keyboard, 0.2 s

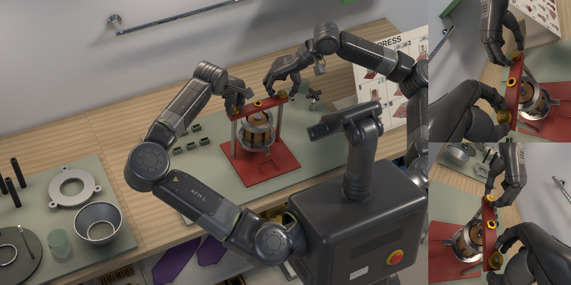R 191 1205 1288, 0 100 0, -100 0 8, 40, tips 15 20 124, 24 75 126, 6 74 125, -10 40 66, -22 39 59. L 46 1204 1221, 0 100 0, -48 0 -88, 19, tips 15 -30 124, 26 -64 125, 11 -64 125, -10 -40 60, -21 -40 54. Base. Camera 1434, -1 74 67, 100 1 0

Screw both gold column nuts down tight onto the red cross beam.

L> x15 thumb 1 4 3 index 0 -2 1 middle 1 -2 0 ring 0 -1 -2 little 0 -1 -2
